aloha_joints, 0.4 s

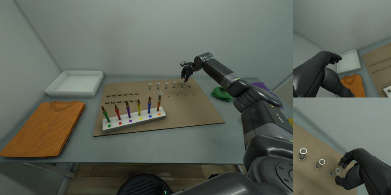R joints 69 54 -59 62 61 -59 19, 624 -490 909, -1 0 -100, 97 -22 -1, 29, tips 15 25 125, 23 68 125, 6 69 125, -10 40 66, -22 39 59. L joints 121 17 -52 60 63 -115 33, 525 152 1371, 0 0 -100, -100 0 0, 96, tips 15 12 123, 21 -106 124, 4 -106 125, -13 -107 122, -28 -104 102. Torso joints 285. Base. Head -17 44. Camera 95 -26 1377, 66 -21 -72, -29 -96 1
[2.111, 0.304, -0.906, 1.041, 1.098, -2.009, 0.582, 1.00, 0.015, 0.012, 0.123, 0.021, -0.106, 0.124, 0.004, -0.106, 0.125, -0.013, -0.107, 0.122, -0.028, -0.104, 0.102, 1.206, 0.946, -1.021, 1.082, 1.070, -1.031, 0.333, 0.30, 0.015, 0.025, 0.125, 0.023, 0.068, 0.125, 0.006, 0.069, 0.125, -0.010, 0.040, 0.066, -0.022, 0.039, 0.059, 0.285, 0.000, 0.000, 0.000, -0.298, 0.763]

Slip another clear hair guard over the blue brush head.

[2.112, 0.304, -0.906, 1.042, 1.098, -2.009, 0.583, 1.00, 0.015, 0.012, 0.123, 0.021, -0.106, 0.124, 0.004, -0.106, 0.125, -0.013, -0.107, 0.122, -0.028, -0.104, 0.102, 1.199, 0.919, -1.018, 1.013, 1.072, -0.991, 0.294, 0.30, 0.015, 0.025, 0.125, 0.023, 0.068, 0.125, 0.006, 0.069, 0.125, -0.010, 0.040, 0.066, -0.021, 0.039, 0.059, 0.285, 0.000, 0.000, 0.000, -0.299, 0.763]
